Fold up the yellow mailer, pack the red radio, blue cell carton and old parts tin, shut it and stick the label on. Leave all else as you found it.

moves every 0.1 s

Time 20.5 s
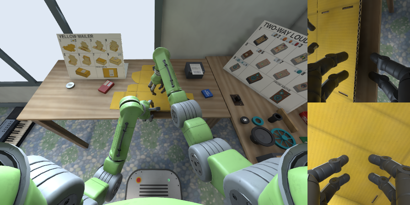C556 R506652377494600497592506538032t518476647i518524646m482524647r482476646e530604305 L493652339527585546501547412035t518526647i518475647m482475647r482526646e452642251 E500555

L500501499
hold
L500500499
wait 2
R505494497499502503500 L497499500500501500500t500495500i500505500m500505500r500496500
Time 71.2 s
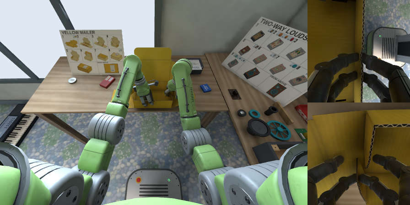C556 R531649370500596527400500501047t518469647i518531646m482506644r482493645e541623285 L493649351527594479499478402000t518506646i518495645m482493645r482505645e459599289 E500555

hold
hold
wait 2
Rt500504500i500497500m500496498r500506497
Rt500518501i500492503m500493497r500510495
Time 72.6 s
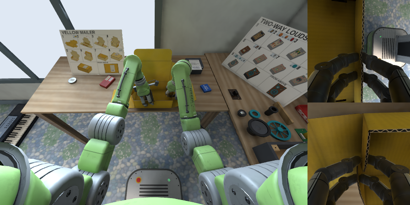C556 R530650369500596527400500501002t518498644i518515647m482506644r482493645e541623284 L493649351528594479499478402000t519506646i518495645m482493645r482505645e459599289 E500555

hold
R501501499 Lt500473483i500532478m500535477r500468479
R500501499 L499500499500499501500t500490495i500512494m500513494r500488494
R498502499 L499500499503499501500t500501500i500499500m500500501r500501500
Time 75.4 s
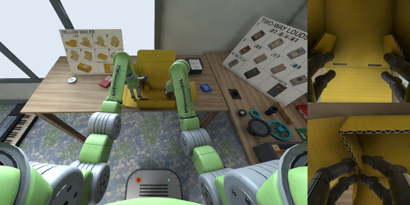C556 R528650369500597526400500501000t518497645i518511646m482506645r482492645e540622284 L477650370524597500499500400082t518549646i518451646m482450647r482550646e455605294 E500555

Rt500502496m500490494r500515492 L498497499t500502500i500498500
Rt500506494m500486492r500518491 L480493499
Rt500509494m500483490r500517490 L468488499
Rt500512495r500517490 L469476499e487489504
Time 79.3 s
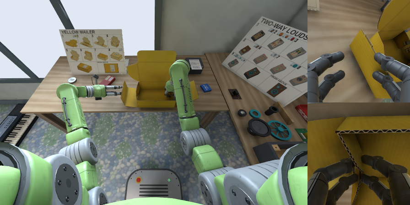C556 R528650369500597526400500501000t518496644i518511646m482507646r482492646e540623284 L444642371567553552574453452049t518533647i518468646m482468647r482533647e436612269 E500555

Rm500483491r500518491 L526478498500497504500
L527481499500496504500
L529485499500495506500
L530488499501493507500
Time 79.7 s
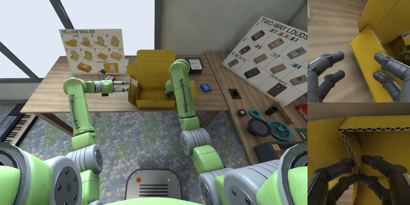C556 R528650369500597526400500501000t518496644i518511646m482506646r482492646e540622284 L454634371561557555579457456049t518533647i518468646m482468647r482534646e442612264 E500555

L531494500501491509500r500501501
L532499502501489510500
L530505505503488511500r500500501
L526510506504487512500
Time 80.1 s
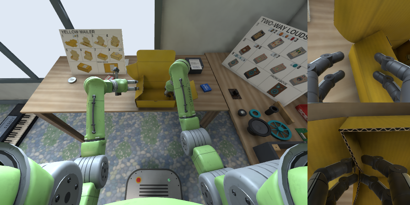C556 R528650369500597526400500501000t518496644i518511646m482506646r482492646e540622284 L467632372543564564590470469049t518533647i518468646m482467647r482534647e448613257 E500555

L519513506504488511500
L513513505503491509500
L507509503502495505500
Lr500502500
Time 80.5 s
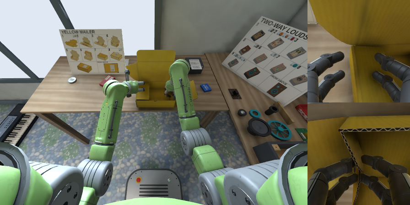C556 R528650369500597526400500501000t518496644i518511646m482506646r482492646e540622284 L474637375523564573597485482049t518533647i518468646m482467647r482533647e450615255 E500555

Lr500502500
hold
Re500495497 L499504499499500501500t500497500i500503500m500503500r500498500e500495500
L499508501500497503500t500495500i500505500m500505500r500495500e501498500
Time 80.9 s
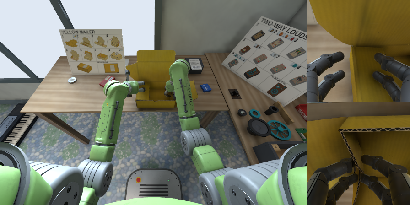C556 R528651369500597526400500501000t518496644i518511646m482506646r482492646e540622284 L474638375523565573597486482049t518533647i518468646m482468647r482534647e450615255 E500555

Re500498500 L499513503501494505500t500495500m500505500e502507501
L498520506502492507500t500495500i500505500m500505500r500495500
L497522508503491508500t500496500i500504500m500504500r500495500
L496523508503493508500t500497499i500504499m500505499r500495499
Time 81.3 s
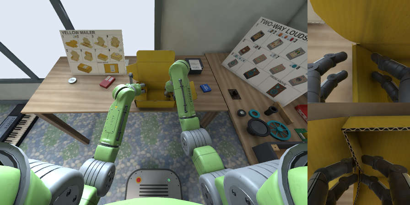C556 R527651370500597526400500501000t518497644i518511646m482506646r482492646e540622284 L473644378509563577600495493037t518526647i518474646m482474647r482531647e451618255 E500555

L496522507503495508500t500495498i500507498m500508498r500491498
L497517506502497507500t500494499i500509498m500509498r500488498
L498512504500498505500t500494499i500509498m500509498r500488498
L498507501t500494499i500508498m500508498r500488498
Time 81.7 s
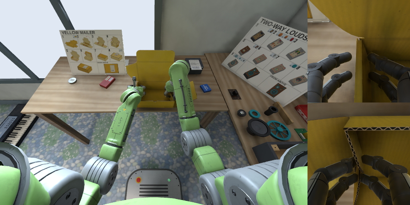C556 R527651369500596526400500501000t518497644i518511646m482506646r482492646e540622284 L473651381499562579600504498022t518520645i518482644m482482645r482524645e452621257 E500555

L498503500500500501500t500505501i500494502m500493502r500501501
Lt500506502r500502502
L498501499r500503502
Lt500498501i500501501m500502501
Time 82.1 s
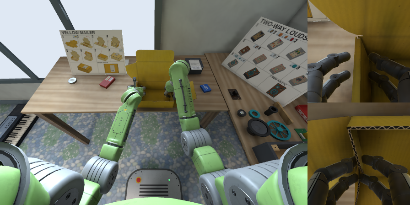C556 R527651370500596526400500501000t518497644i518511646m482506646r482492646e540622284 L472652381499562579600505498029t518523646i518478646m482478646r482525647e452621257 E500555

Lt500491500i500509500m500510500
L499500500500500499500t500495500i500503500m500503500r500496499
L499500500500500498500t500493497i500511496m500511496r500484495
L498500499500500496500t500484491i500525487m500525487r500466486
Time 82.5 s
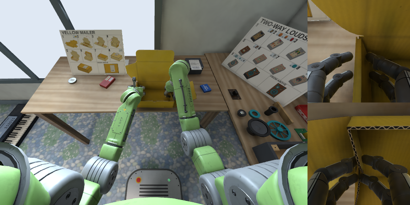C556 R527650369500596526400500501000t518497644i518511646m482506646r482492646e540622284 L472652381500562579600503498018t518517646i518483646m482483646r482525647e452621257 E500555

L498500499500500494500t500472483i500539474m500539474r500454473
L499499500500500493500t500475485i500537474m500536474r500456472
L499499499500500492500t500478488i500532479m500533478r500466480
L499499499500500492500t500482492i500524488m500526486r500477490
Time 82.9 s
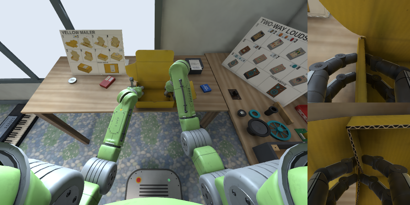C556 R527650369500596526400500501000t518497644i518511646m482506646r482492646e540622284 L472652381506562578600493498003t518511642i518493641m482491642r482510642e451621256 E500555

L499499500500500493500t500478489i500527485m500530482r500474486
L499498500501500494500t501474486i500530481m500534478r500470482
L499499499500499496500t501472483i500531478m500537475r500468479
L500499499500499497500
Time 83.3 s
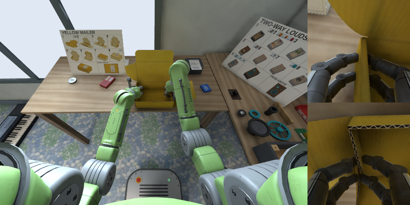C556 R527650369500596526400500501000t518497644i518511646m482506646r482492646e540622284 L471652380511561578599486497003t518512644i518494642m482490643r482509643e451621256 E500555

hold
Lm500537474
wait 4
L500498500
hold
L500498500500499499500
Lt500471482i500530479r500469480
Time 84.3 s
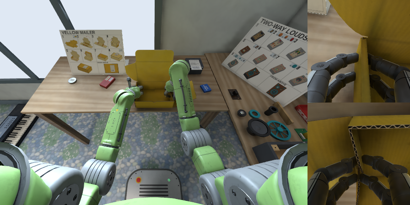C556 R527650369500596526400500501000t518497644i518511646m482506646r482492646e540622284 L471652381511561578599485497003t518512644i518494642m482490643r482509643e451621256 E500555

hold
L500499499500499499500
L501500499500499501500
L501501499500499504500
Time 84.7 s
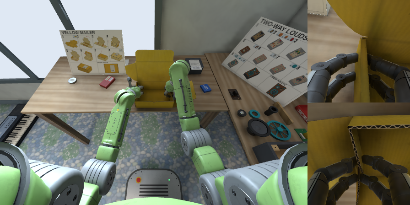C556 R527650369500596526400500501000t518497644i518511646m482506646r482492646e540622284 L471652381509561579599488498003t518512644i518493642m482490643r482509643e451621256 E500555

L502502499500499507500
L503503499500500509500
L502506499500500507500i500532478
L501509499500500504500i500534477
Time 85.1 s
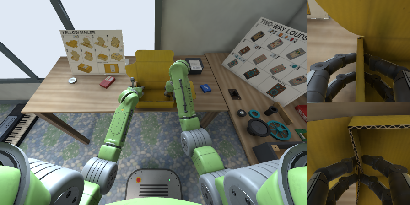C555 R528650370500596526400500501000t518497644i518511646m482506646r482492646e540622284 L472653381503561579600498497002t518510643i518491643m482491643r482509643e452621257 E500555

L501512499
L501514499499499501500
Lt500476485i500535475m500535475r500465475
hold
hold
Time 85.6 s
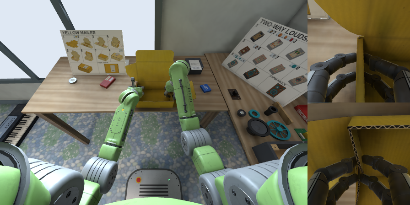C555 R528651370500596526400500501000t518497644i518511646m482506646r482492646e540622285 L472653382503561579600498497002t518510643i518491643m482491643r482509643e452621258 E500555

Lt500509500i500499497m500500497r500491501
Lt500518500i500492499m500492499
Lt500517499i500492498m500492498
Lt500518500i500492498m500492498r500491501
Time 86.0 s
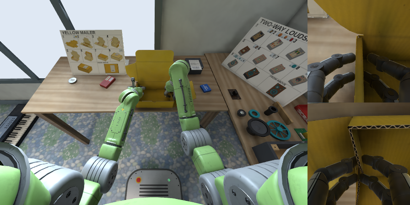C555 R528650370500596526400500501000t518497644i518511646m482506646r482492646e540622285 L472653382503562578600498497017t518521643i518487641m482487641r482509646e452621258 E500555

Lt500504501i500490500m500490500r500489499
Lt500498502i500495502m500495502r500488497
Lt500494501i500499502m500499502r500487493
Lr500492495
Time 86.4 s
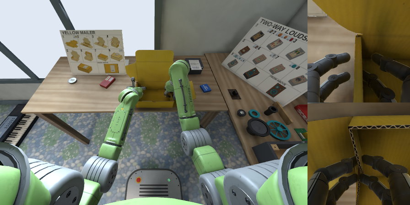C555 R527650370500596526400500501000t518497643i518511646m482506646r482492646e540622284 L473654381505563577600498496032t518527644i518479642m482478642r482507649e452621258 E500555

Li500502501r500496497
Lt500499500r500498497
Lr500499497
hold
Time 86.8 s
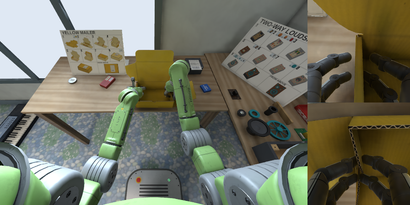C555 R527650370500596526400500501000t518497644i518511646m482506646r482492646e540622284 L472654381504563577600498496028t518525644i518480643m482480642r482510647e452621258 E500555

Lt500501503i500494503m500494504r500518499
Li500494504r500521500
L500509499r500520500
L500507499r500507500
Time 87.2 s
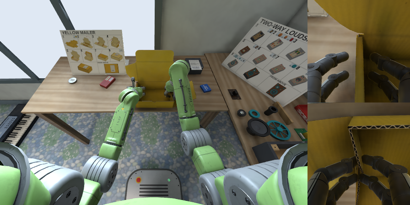C555 R528651370500596526400500501000t518497644i518511646m482506646r482492646e540622284 L472654381503563577600499497035t518526646i518475647m482475646r482527646e452621259 E500555

L500506499i500499500m500499501r500499500
L500504499
L500503499
hold
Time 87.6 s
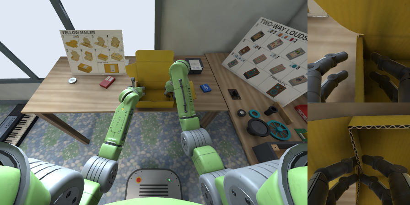C555 R528650370500596526400500501000t518497644i518511646m482506646r482492646e540622284 L472653381503563578600499497036t518526647i518474647m482474647r482527646e452621258 E500555

hold
Rt500507497i500493498m500497498r500504498
Rt500502499i500497499m500499499r500502499 L500504499
Rt500499500i500501500m500499500r500499500
Rt500499500i500501500m500501500r500499500
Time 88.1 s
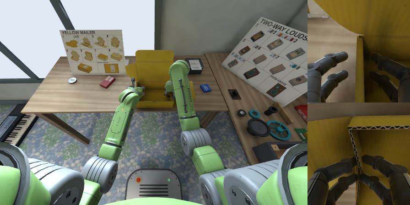C556 R527651370500597526400500501001t518496644i518513646m482507646r482491646e540622284 L472653381503562578600499497036t518526647i518474647m482474647r482526646e452621258 E500555

Rt500498500i500502500m500501500r500499500
Rt500498500i500502500m500502500r500498500
Rt500493500i500506500m500507500r500494500
Rt500486501i500511500m500513500r500486500
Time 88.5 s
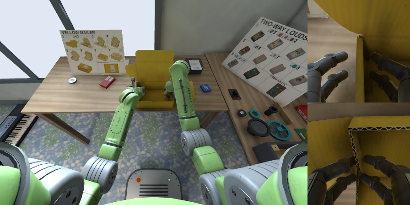C556 R528651369500597526400500501010t518491644i518516646m482511646r482487646e540622284 L472653381503562578600499497036t518526647i518474647m482474647r482526646e452621257 E500555

Rt500480502i500516500m500518500r500483500
Rt500479502i500518500m500520501r500482500
Ri500512500
Ri500505500
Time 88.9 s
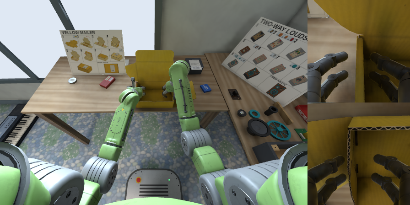C556 R528651369500597526400500501049t518469646i518534646m482531647r482468646e540622284 L472653381503562578600499497036t518526647i518474647m482474647r482526646e452621257 E500555

hold
hold
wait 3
R500498500
R500496500
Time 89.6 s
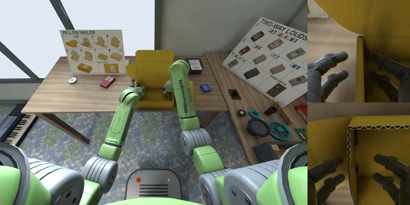C556 R528650370500597526400500501050t518468646i518533646m482533647r482467646e540622284 L472653381503562578600499497036t518526647i518474647m482474647r482526646e452621257 E500555

R500489499
R501482498
R501474498
R500469497
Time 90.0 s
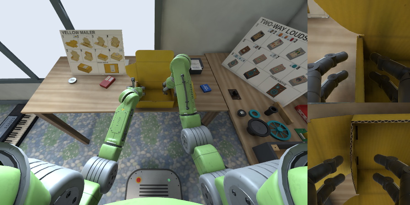C556 R528641369500596526400500501050t518468646i518533646m482533647r482467646e540618285 L472653381503562578600499497036t518526647i518474647m482474647r482526646e452621257 E500555

R500469496
R500474496
R501485498
hold
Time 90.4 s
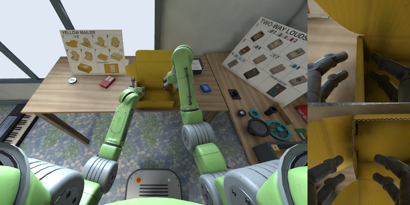C556 R528632368500596526400500501050t518468646i518533646m482533647r482467646e539612286 L472653381503562578600499497036t518526647i518474647m482474647r482526646e452621257 E500555

hold
R500500499
R501499499500502501500
R505499500497509505500
